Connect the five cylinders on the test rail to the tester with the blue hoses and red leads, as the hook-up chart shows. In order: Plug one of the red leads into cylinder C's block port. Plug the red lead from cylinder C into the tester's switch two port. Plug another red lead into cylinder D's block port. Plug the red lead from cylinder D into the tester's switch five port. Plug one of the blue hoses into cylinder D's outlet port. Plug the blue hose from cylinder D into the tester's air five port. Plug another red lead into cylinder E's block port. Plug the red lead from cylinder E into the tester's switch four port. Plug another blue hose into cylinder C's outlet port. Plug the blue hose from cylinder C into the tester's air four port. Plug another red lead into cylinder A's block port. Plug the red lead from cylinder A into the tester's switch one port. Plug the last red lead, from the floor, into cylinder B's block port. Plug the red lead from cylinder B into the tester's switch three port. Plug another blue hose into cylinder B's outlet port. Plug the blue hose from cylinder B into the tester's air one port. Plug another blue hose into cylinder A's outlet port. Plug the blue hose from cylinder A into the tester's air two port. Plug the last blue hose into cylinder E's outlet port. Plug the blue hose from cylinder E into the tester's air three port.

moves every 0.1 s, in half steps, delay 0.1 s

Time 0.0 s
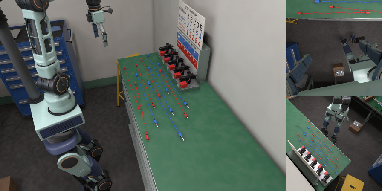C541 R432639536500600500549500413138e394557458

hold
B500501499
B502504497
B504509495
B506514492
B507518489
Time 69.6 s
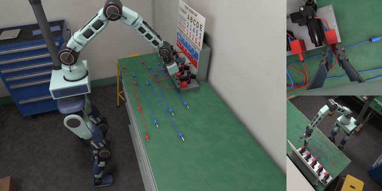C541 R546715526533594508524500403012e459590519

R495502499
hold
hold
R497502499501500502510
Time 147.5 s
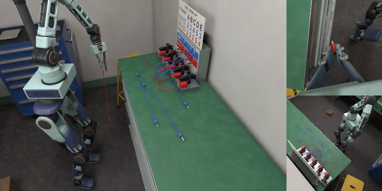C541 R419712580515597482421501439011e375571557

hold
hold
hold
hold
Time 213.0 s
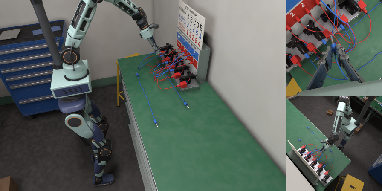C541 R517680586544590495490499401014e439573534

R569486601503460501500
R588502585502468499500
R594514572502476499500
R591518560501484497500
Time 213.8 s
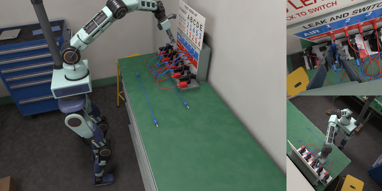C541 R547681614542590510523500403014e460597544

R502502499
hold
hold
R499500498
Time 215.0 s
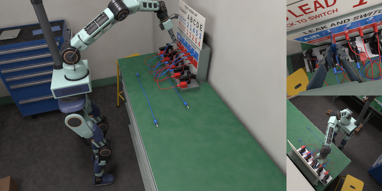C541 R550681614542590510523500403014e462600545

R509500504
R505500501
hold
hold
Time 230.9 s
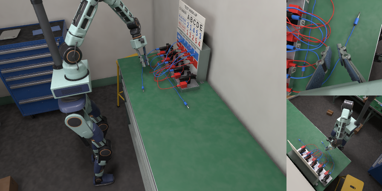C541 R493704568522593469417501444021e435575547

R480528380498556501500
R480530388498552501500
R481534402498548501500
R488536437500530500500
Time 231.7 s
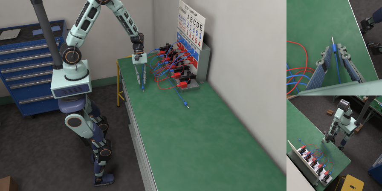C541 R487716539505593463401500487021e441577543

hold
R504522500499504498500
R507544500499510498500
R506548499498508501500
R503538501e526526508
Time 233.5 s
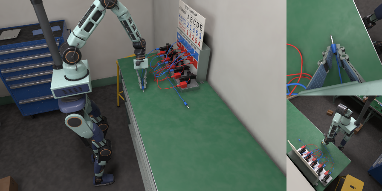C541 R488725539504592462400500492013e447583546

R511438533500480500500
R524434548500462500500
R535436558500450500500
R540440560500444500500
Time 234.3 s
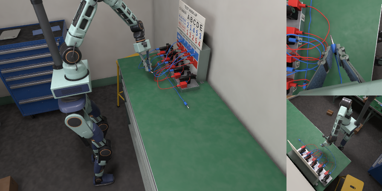C541 R501699561525592471425500434013e435572542

R541444562501442497500
R543444561500442500500e498492473
R543446561500442500500
R546446561500442500500
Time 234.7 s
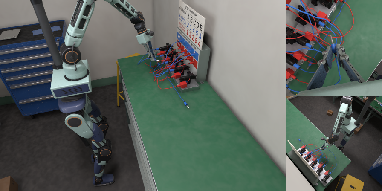C541 R509688573535592483455500411013e433570538

R556452567502442499500
R569464569502444499500
R589480568500450500500
R602498562500460500500
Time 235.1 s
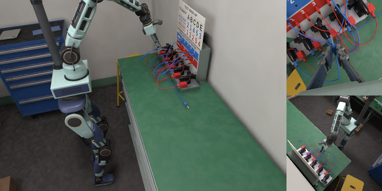C541 R524677589539592501502500400013e442575535

R607514555502468499500
R602520546502478496500
R578518530502488496500
R550514517e534544510
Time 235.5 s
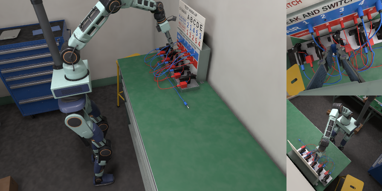C541 R546680599537593508522500403013e458591538

R525506506
hold
hold
hold
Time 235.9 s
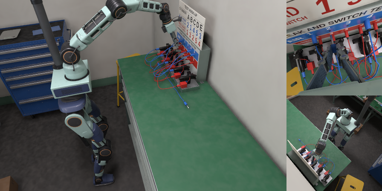C541 R551681601538592509523500403013e460594539

hold
R505502501
R514502503498500501500
R516502504
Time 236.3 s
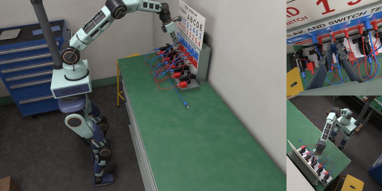C541 R552681601538592509523500403013e461596540

R514502503
R511500503
R509498504
R507500503
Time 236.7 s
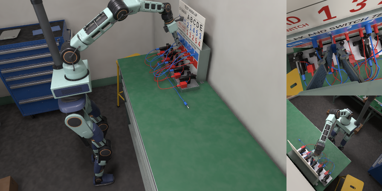C541 R554681601538592509523500403013e462598541

hold
hold
hold
R507500500
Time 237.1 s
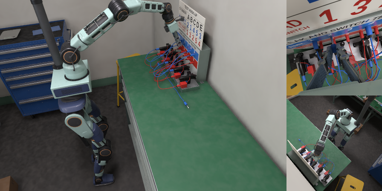C541 R555681602538592509523499403013e462599541

R515498502
R521498504
R522498506
R524498505
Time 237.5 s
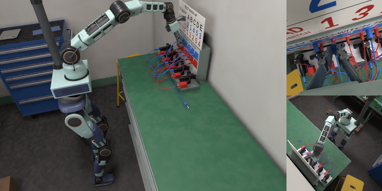C541 R558681602537593508523499403013e464603543

R524498505
R526498505
R530498508
R526498505
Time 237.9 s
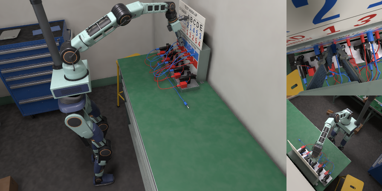C541 R561681603536593508523499403013e466607546

R518498503
hold
hold
R505498501
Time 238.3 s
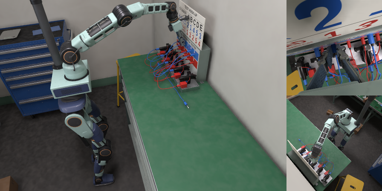C541 R561681603536593508523499403013e466608546

R497500499
R495500499502500496500
hold
hold
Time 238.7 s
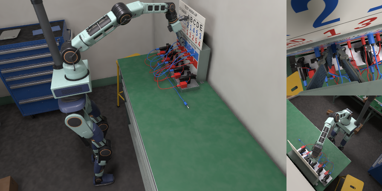C541 R561681603538592509523500403013e465605544

R500498500500500500500
hold
hold
hold
R497500499500500500510
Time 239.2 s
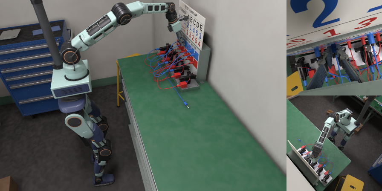C541 R561681603538592509523500403013e465605544

R497500499500500500507
hold
hold
hold
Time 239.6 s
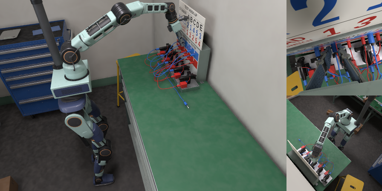C541 R561681603538592509523500403021e465605544

hold
R491480496500502500496
R477460488498504501500
R456444466499518503505
R438442444500532507500
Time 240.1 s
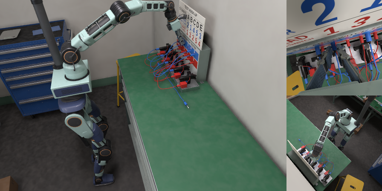C541 R557675601538592508520500402017e461597542

R430440425499540510500
R431446415498546513500
R446470402498550513500
R465498390499550510500
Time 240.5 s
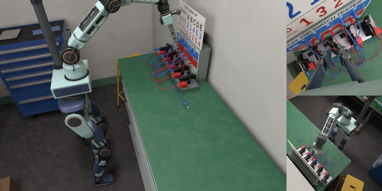C541 R544664587534594498494500400021e452584536

R490528385500546507500e490484464
R508548388500542504500e508500467
R517562392499538503500e517510474
R521564394498536501500
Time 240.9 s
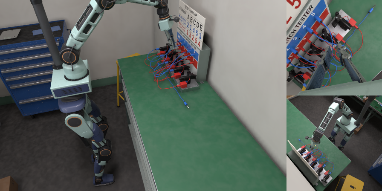C541 R541670560527596487457500410021e449580528

R520562397500536500500
R521562394500536500500
R519562395500534500500
R521562394499534498500
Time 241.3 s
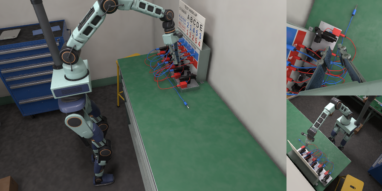C541 R545684537522596481434500425021e455584523

R520560397499534498500
R520560397498536501500e536542471
R520560397500536500500e537548469
R522564396499534498500e535550470
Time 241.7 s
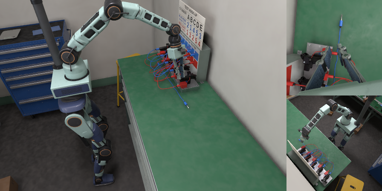C541 R549696517517596476418500442021e460591519

R518560405499530498500e535552472
R515560416499528498500e533554473
R510552450499518498500
R503540477
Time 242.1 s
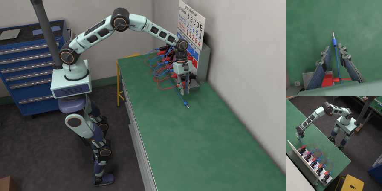C541 R553711495510596472406500465021e469605511

R501520495
R502506499
R501500502500500500500
hold
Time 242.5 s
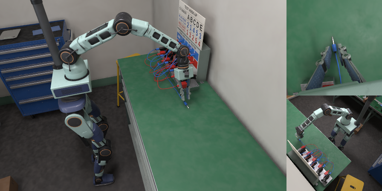C541 R554715493510595472406500466021e470606511

R498500501
hold
R500504500
R504524502500506500500
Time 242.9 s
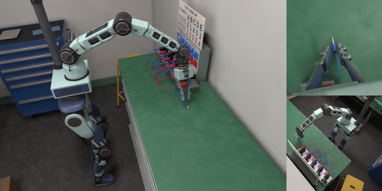C541 R554715493510595472406500467021e470606511

R505544504500510500500
R502548503499508498500
R501538502
R500520500
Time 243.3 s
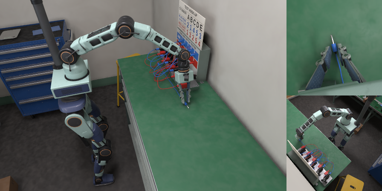C541 R554724494509595471404500472021e473613513

hold
R500502500500500500490
R500502500500500500490
R500502500500500500490
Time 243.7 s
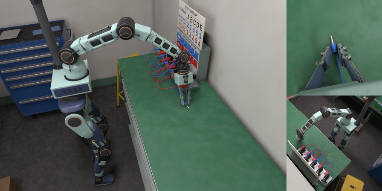C541 R554725494509595471404500472021e473613513

R500500500500500500485
hold
hold
hold
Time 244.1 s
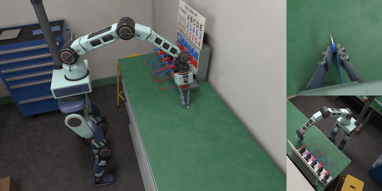C541 R554725494509595471404500472014e473613513

hold
R505494481
R510488462
R511488444497500499500
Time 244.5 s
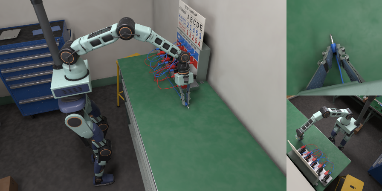C541 R555725491509595471404500471013e473613512

R513492436492498498500
R515494431488498495500
R514496426487498494500
R514496422485498495500
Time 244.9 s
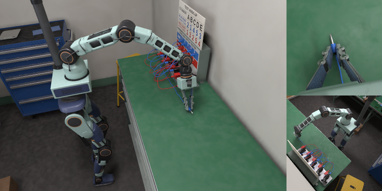C541 R558723475512593464405500470013e473615507

R515494424485496495500e503512482
R516494425485496495500e503514477
R513496425487498494500e504516479
R512496423488498495500
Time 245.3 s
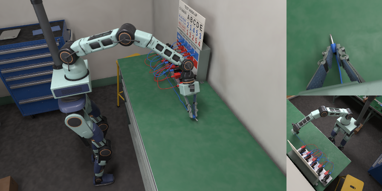C541 R561722458515588455405500469013e474619503

R511496424488498495500
R507496421487500494500
R503496426488500495500
R500494426488500495500
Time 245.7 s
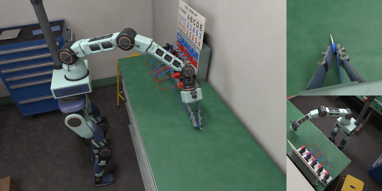C541 R562721442518583448405500468013e474622499

R496496423488500495500
R493496422491500496500
R491494426491500496500
R487494424492502498500
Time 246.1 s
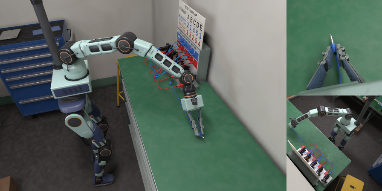C541 R561720427520579442405501468013e474624495

R485496428492502498500
R482496427492504498500
R479494426493504497500
R479494426493502497500
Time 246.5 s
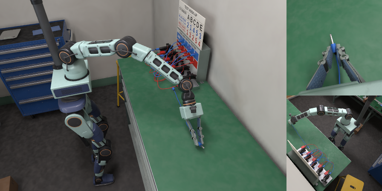C541 R557718408520575437404500471013e472628488

R479494426493502497500
R479496426493504497500
R480496428493504497500
R480494428492502498500
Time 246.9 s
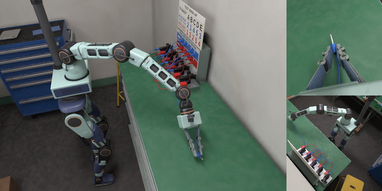C541 R552717392520572433404501473013e470631481

R480494428493502500500
R482496427495504499500
R480496428493504497500
R482496439493502497500
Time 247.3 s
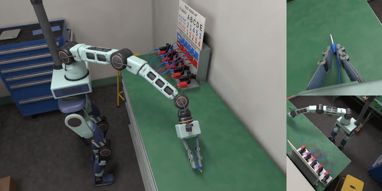C541 R547716376518569430403500475013e467638473

R487496454495502499500
R495498475
hold
hold
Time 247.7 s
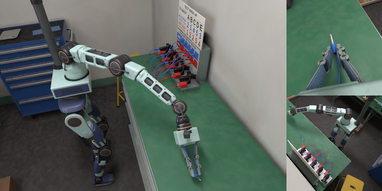C541 R546716370518567428403500476013e466642470

hold
hold
R487488510504490502500e490438499
R471476522509480504500
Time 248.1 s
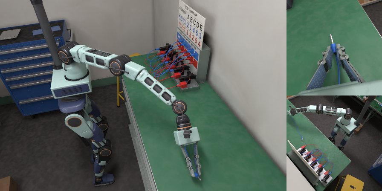C541 R545715371519567429404500474013e465637470

R452458536516468504500
R437452547521460508500
R429444556524454513500
R427440562524450516500
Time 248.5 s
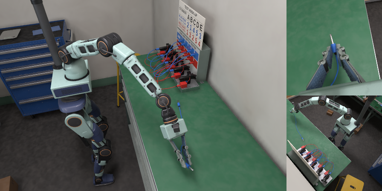C541 R532706380533577445415499448013e451606466

R433440570522448517500
R438442583520448518500
R445448600516450516500
R456458610514454515500
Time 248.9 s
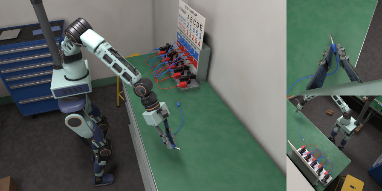C541 R518694398539587469440499420013e425589458

R466470618510458513500e437462503
R473478623507460512500e452466513
R478482623506464510500e465468519
R482482622505466509500
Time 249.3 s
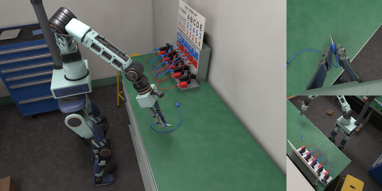C541 R511688425538591485466498406013e414580462

R482482622505464509500
R480482623503464510500
R484484626503466510500
R489488625503470510500e495484524
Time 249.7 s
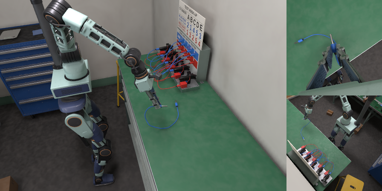C541 R508685452535594495491498400013e410573469

R498494627502472508500
R506500627501474506500
R514506625501478506500
R521512625502482503500
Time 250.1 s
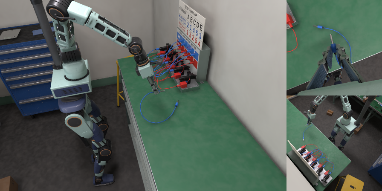C541 R509685480530595502511498401013e414570476

R531520619501486502500e551506523
R536524616500488500500
R541528613502492499500
R544530613502494499500
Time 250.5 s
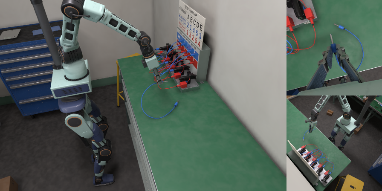C541 R516689502529596504519499402013e424571481

R547534614501494497500
R546540605501494497500
R546558585e576544534
R545574557
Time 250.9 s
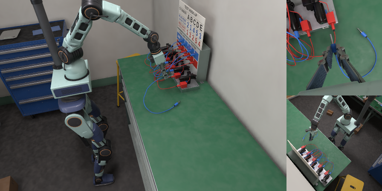C541 R527700528529595506523499403013e445580492

R536568532
R522546517
R510522506
R504506500
